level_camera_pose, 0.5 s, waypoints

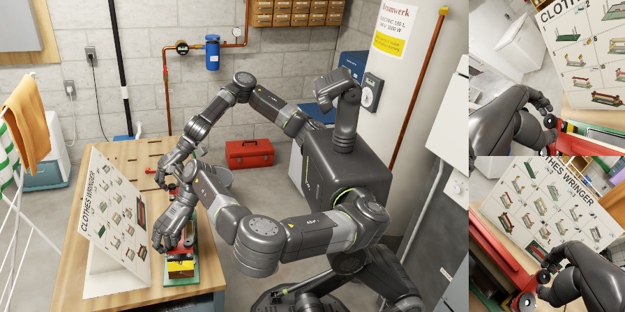R -195 725 940, 0 100 0, -92 1 -39, 30, tips 14 25 124, 23 69 126, 6 69 125, -10 41 65, -22 40 58. L -161 724 672, -1 100 1, 67 0 74, 30, tips 15 -24 125, 24 -69 126, 7 -70 126, -10 -40 66, -22 -40 59. Base. Camera 881, 2 54 84, 100 -3 0
R451681485500600500408501461030t500500500i500500500m500500500r500500500l500500500 L460681418499600501567500574030t500500500i500500500m500500500r500500500l500500500 B500500500

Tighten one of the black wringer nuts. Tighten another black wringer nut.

R451681485500600501464501407028t501502500i500497500m500498500r500500501l501499501 L460682418500600500494500600028t500497500i500503500m500503500l501500500
